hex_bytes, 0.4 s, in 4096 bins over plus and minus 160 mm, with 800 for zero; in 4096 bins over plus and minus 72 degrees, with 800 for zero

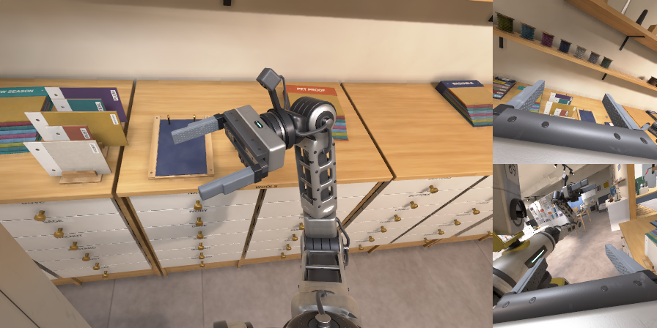R -44 299 234, -89 8 -46, -45 13 89, 110. L -421 171 191, 3 7 100, 99 -14 -2, 110. Base. Camera 622, 9 78 62, 99 -11 0

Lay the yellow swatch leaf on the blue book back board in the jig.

800800800800800800000800800800800800800000A55837960
